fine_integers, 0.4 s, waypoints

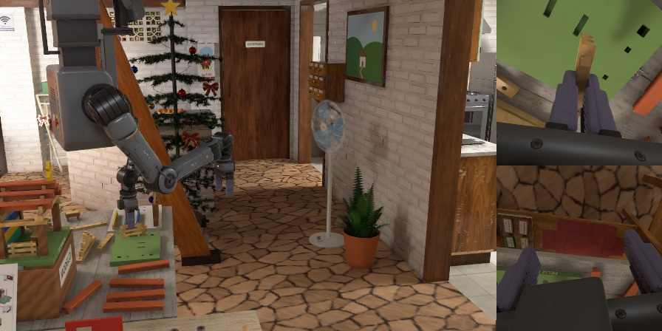R 534 -4 1080, 0 0 -100, 0 -100 0, 94. L 178 171 935, -1 0 -100, 6 -100 0, 11. Base. Camera -289 -1816 1692, 44 86 -25, 89 -46 -1
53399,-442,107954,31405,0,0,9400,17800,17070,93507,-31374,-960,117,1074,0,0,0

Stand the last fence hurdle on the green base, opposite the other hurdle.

53407,-447,107972,31410,3,13,9400,17270,11893,90891,-31202,3320,111,0,-37,9,0
